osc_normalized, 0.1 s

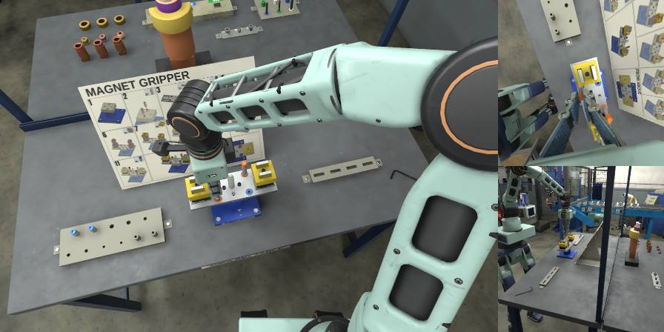R 370 228 170, 0 0 -100, 97 24 0, 11. Base. Camera 87 145 824, 46 1 -89, 1 -100 0

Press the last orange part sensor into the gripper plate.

[0.000, 0.000, 0.000, 0.000, 0.000, 0.000, 0.90, 0.000, 0.000, 0.000]
